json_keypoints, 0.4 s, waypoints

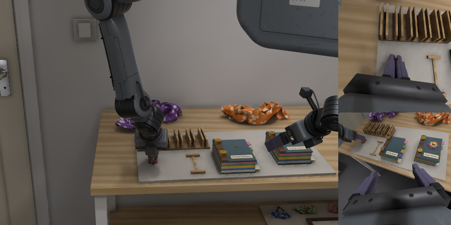R 292 139 163, 38 66 -65, 88 -47 3, 94. L 271 538 36, 55 27 -79, 43 -90 0, 8. Base. Camera -919 -149 731, 82 43 -38, 47 -88 1
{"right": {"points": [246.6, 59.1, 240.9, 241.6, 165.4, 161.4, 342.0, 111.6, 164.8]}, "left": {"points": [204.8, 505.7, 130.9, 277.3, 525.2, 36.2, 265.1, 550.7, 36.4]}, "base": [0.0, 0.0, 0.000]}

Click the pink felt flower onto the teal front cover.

{"right": {"points": [246.6, 59.2, 241.0, 241.6, 165.5, 161.4, 342.0, 111.6, 164.8]}, "left": {"points": [212.9, 493.0, 202.5, 283.5, 516.3, 107.7, 274.8, 534.4, 107.9]}, "base": [0.0, 0.2, 0.000]}
